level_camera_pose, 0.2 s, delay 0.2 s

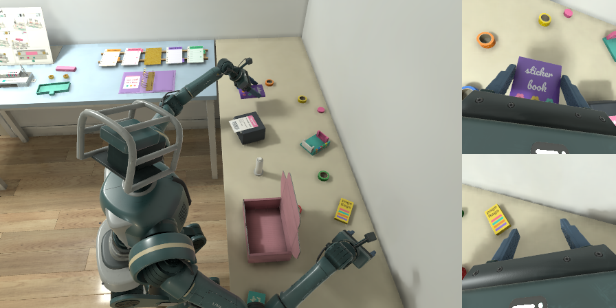R 436 1009 447, 63 63 45, 59 -1 -81, 78. L 124 988 1230, 72 69 9, 14 -1 -99, 84. Base. Camera 1090, 0 77 64, 100 0 0
R609752362563563545559499419078 L531747557572569509514499401084 B500500500

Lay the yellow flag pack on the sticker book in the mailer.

L531747557572569509514499401078 B484446580
